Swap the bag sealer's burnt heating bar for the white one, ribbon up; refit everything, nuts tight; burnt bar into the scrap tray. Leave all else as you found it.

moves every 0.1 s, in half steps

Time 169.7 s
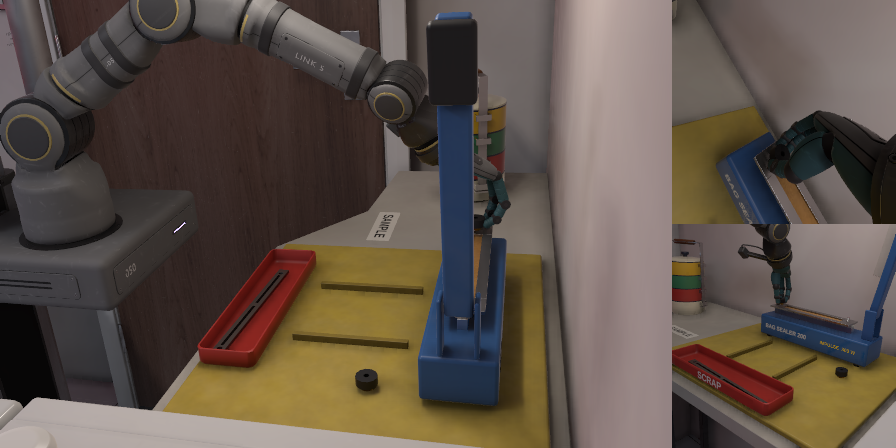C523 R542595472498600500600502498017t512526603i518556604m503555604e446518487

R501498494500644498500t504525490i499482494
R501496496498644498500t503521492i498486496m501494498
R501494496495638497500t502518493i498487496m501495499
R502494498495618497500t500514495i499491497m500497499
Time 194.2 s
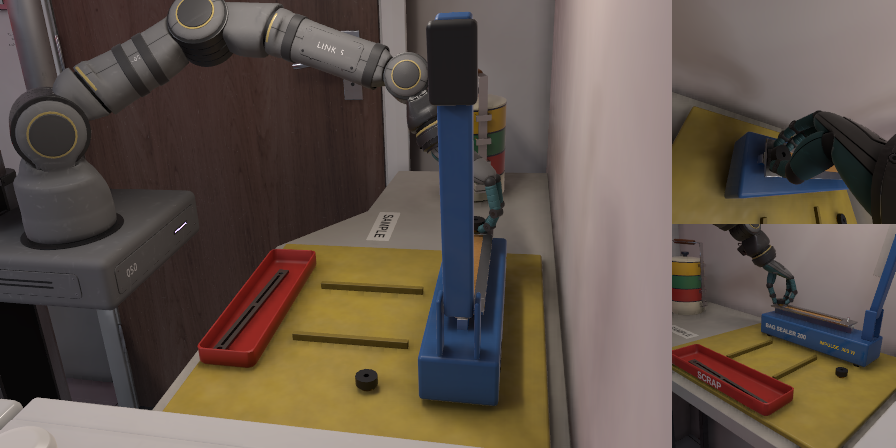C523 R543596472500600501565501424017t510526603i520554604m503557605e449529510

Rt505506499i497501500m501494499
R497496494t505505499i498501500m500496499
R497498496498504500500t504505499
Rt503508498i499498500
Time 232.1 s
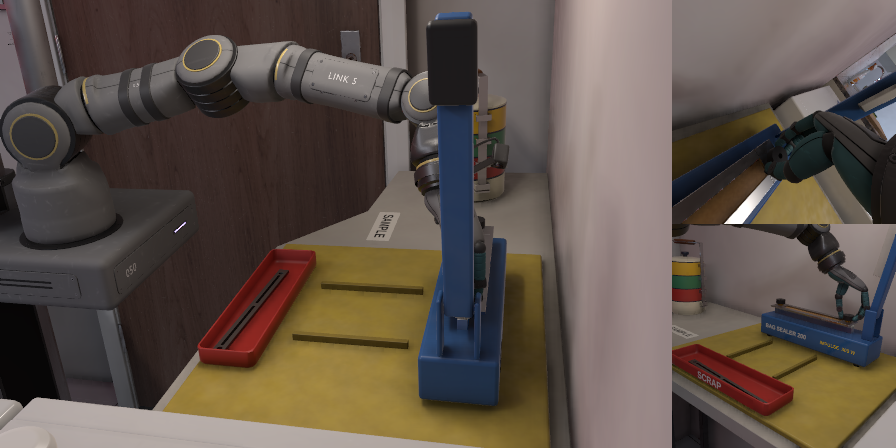C523 R530595420500600500511500401021t513521605i518555605m503555605e457540485

R496502501502380500500t500499499i500503500m500503500
R494504499502366500500t499498500i500503500m500503500
R496504501500360498500t499496500i500505500m500504500
R500498502500358498500m500504500
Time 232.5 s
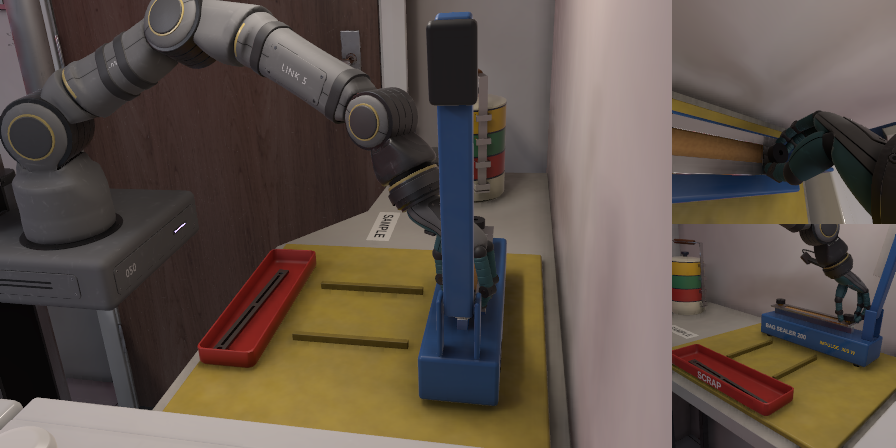C523 R529596420498600501575502434027t513519605i518559605m503558605e448524479

R505494503500358498500t500502500i499500500m500499500
R507494503501362496500t500506500i500496500m501495500
R504492497501372496500
R499494494503432495500i500496500
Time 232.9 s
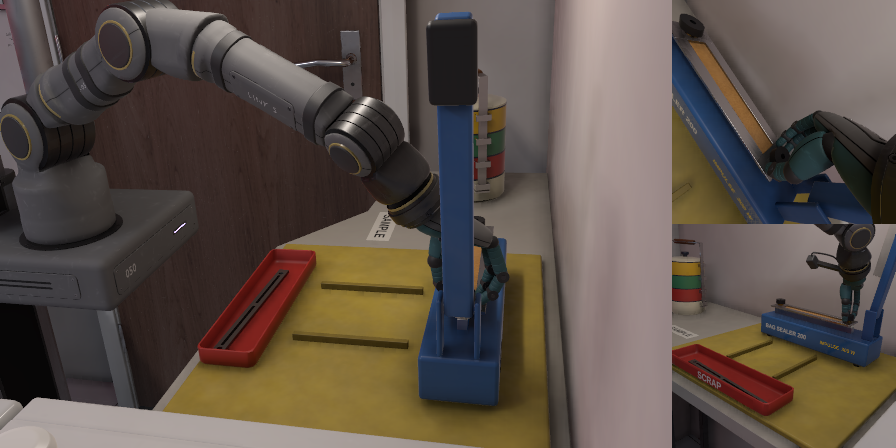C523 R530595421498600499600502508024t513521605i518557605m503556605e441527458

R499496494502510498500t500508498i500497499m500499499
R500498498502580500500t501521493i499490497m500495498
R498500500500620500500t502531487i499484494m500492496
R498500498500636500500t503530487i499484494
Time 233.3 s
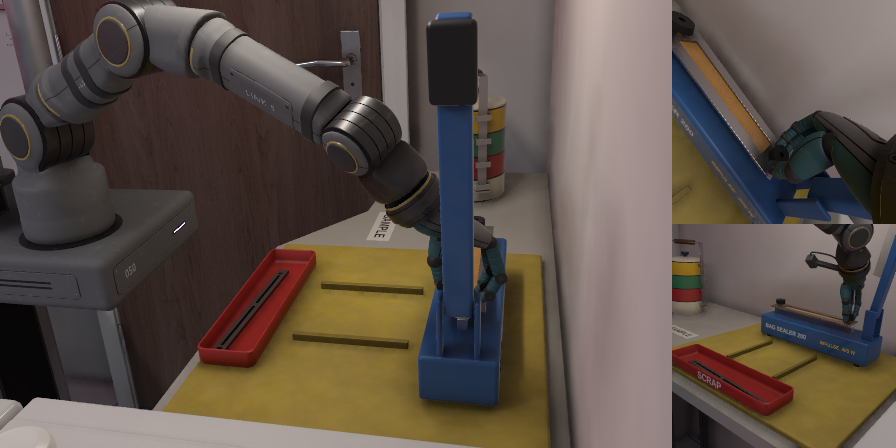C523 R529596421498600500599502484018t513524604i517555604m503555604e442523463

R499500496500642498500i499482494m500490497
R499496494500644498500t504527489
R501494494498644498500t503525490i500482494m501490497
R501494496496636499500t502522492i500485495m501493498
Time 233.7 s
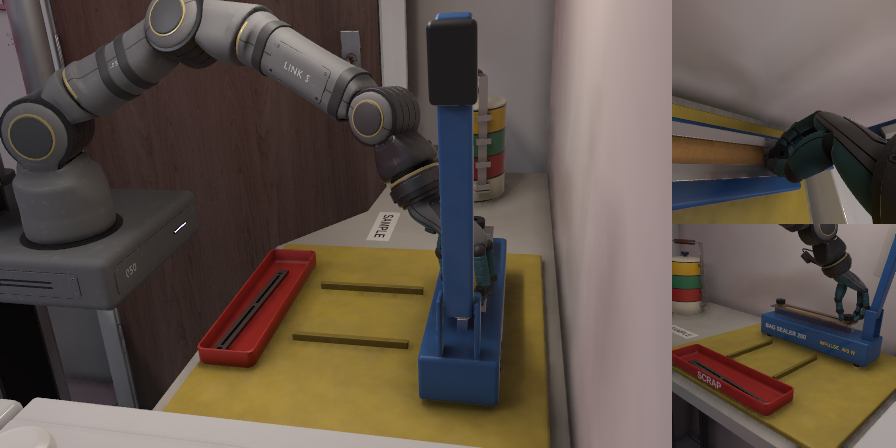C523 R529595421499600502556502417017t515525604i517555605m503554605e451528484

R502494498494620501500t499517494i500489496m501496498
R500496500494584501500t500510497i499495498m500498499
R500496498496520501500t501503500i499500500m500499500
R498496498498458500500t502500500i500502501m499500500e490464528
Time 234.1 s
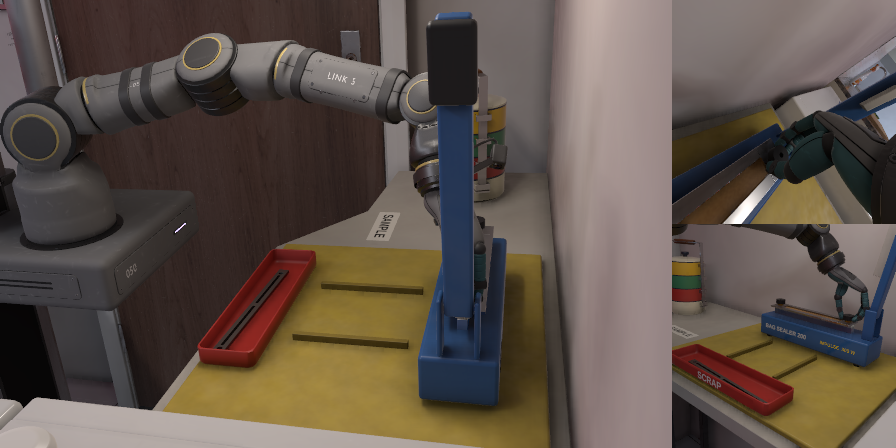C523 R530595420500600500507500400020t513522605i518555605m503555605e457542485

R496496499500408500500t502500500m500501500
R496500499502380500500t501500499i500503500m500502499
R496504501502366500500t500499499m500503499
R498504500500360500500t499495499i500506499m500505500
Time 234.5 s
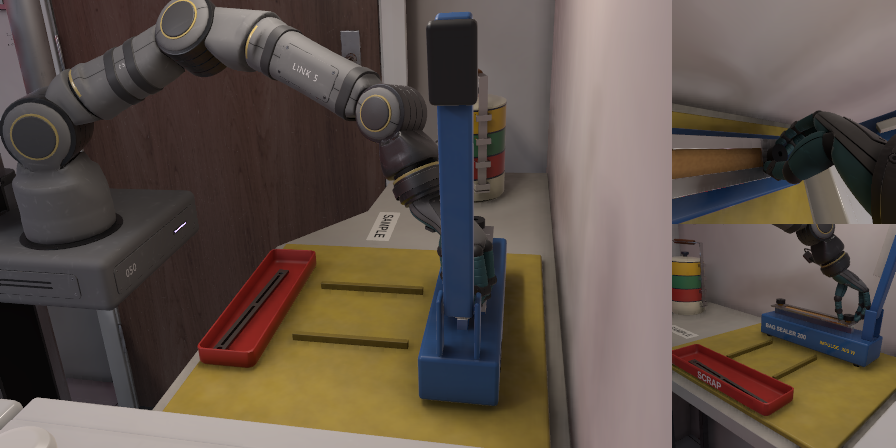C523 R529596420499600502563502422023t515521604i518558605m503556604e451527484

R502496502500356498500t498496500i500506500
R505494503499356496500t498502500i500500501m501499501
R504492499501364496500i500498501m501496501
R503492495503380495500t499505500i500496500
